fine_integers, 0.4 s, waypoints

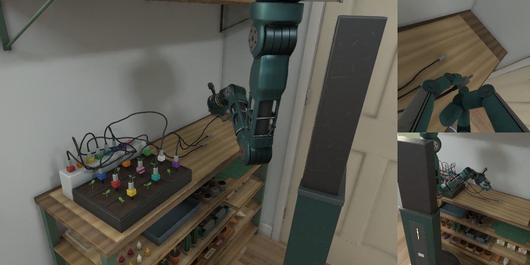R 354 -349 1039, 21 -74 -63, -96 -28 1, 16, tips 0 -12 154, -19 -11 99, -13 7 150. Base. Camera -101 779 1476, 41 -82 -41, -89 -46 3
35354,-34923,103862,19584,-14695,9196,1554,0,-1186,15420,-1860,-1074,9921,-1288,744,15032,0,0,0

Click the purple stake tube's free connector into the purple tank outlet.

42683,-26122,112868,20977,-14906,13534,59,0,566,14480,-1868,-1036,9921,990,-544,13439,-4,1,-1
